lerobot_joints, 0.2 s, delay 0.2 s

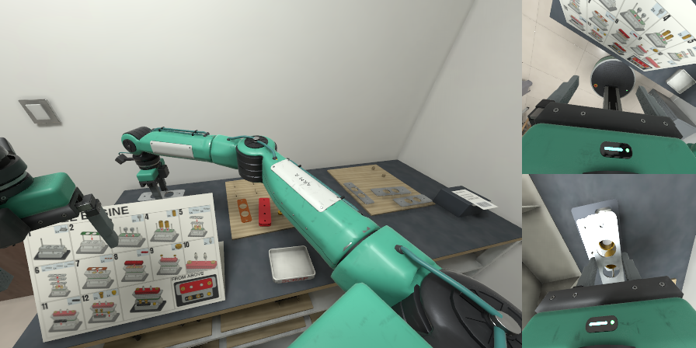R joints 96 3 -95 48 98 -91 -21, 748 0 145, -1 0 -100, 91 -41 -1, 46. L joints 117 39 -83 120 -60 99 -95, 411 124 317, 0 0 -100, 0 -100 0, 110. Torso joints 549. Base. Head -32 33. Camera 132 -46 560, 71 -45 -55, -53 -85 0
{"right_j1.pos": 96.0, "right_j2.pos": 2.8, "right_j3.pos": -94.6, "right_j4.pos": 48.0, "right_j5.pos": 97.6, "right_j6.pos": -90.8, "right_j7.pos": -20.7, "right_grip.pos": 42, "left_j1.pos": 116.9, "left_j2.pos": 38.6, "left_j3.pos": -83.0, "left_j4.pos": 120.1, "left_j5.pos": -59.7, "left_j6.pos": 99.2, "left_j7.pos": -94.7, "left_grip.pos": 100, "t1.pos": 549.0, "forward.pos": 0.0, "left.pos": 0.0, "turn_left.pos": 0.0, "pan.pos": -32.1, "tilt.pos": 33.0}

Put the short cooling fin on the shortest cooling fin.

{"right_j1.pos": 94.8, "right_j2.pos": 3.0, "right_j3.pos": -95.6, "right_j4.pos": 48.5, "right_j5.pos": 97.4, "right_j6.pos": -89.2, "right_j7.pos": -20.5, "right_grip.pos": 33, "left_j1.pos": 117.0, "left_j2.pos": 38.6, "left_j3.pos": -83.0, "left_j4.pos": 120.0, "left_j5.pos": -59.6, "left_j6.pos": 99.2, "left_j7.pos": -94.7, "left_grip.pos": 100, "t1.pos": 548.3, "forward.pos": 0.0, "left.pos": 0.0, "turn_left.pos": 0.0, "pan.pos": -32.1, "tilt.pos": 33.0}
